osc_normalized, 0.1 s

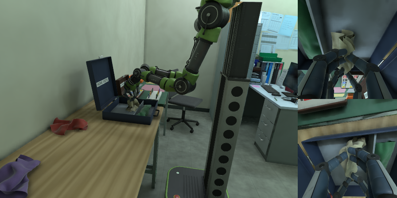R 566 -149 912, 6 5 -100, -100 5 -6, 0, tips 0 -7 144, 12 9 146, -12 11 147. L 566 -61 913, 6 -27 -96, 100 0 6, 0, tips 0 6 144, 12 -9 143, -12 -7 145. Base. Camera 220 1230 1356, 15 -94 -31, -98 -17 5

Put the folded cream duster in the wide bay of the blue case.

[0.027, 0.000, -0.023, 0.002, 0.012, 0.000, 1.00, 0.000, 0.000, 0.000, 0.000, 0.000, 0.000, 0.000, 0.000, 0.000, 0.027, 0.000, -0.022, -0.005, 0.012, 0.000, 1.00, 0.000, 0.000, 0.000, 0.000, 0.000, 0.000, 0.000, 0.000, 0.000, 0.000, 0.000, 0.000]
